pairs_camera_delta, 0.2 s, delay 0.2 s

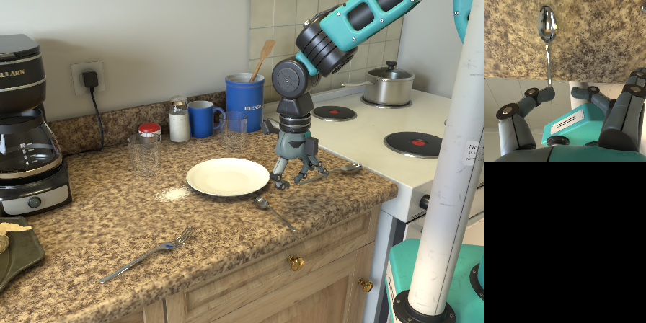R 102 49 866, 1 91 42, 74 -29 60, 19, tips 0 -20 107, 19 83 111, 0 13 107, -19 83 111. Camera 482, 0 -91 -42

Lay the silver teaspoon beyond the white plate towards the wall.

position x=-14 y=+19 z=-17 rotation rx=+0.3 ry=+6.9 rz=+3.7 grip=+3 thumb thumb_x=+0 thumb_y=+2 thumb_z=+0 index index_x=+0 index_y=+2 index_z=-2 middle middle_x=+0 middle_y=+5 middle_z=+2 ring ring_x=+0 ring_y=+2 ring_z=-2
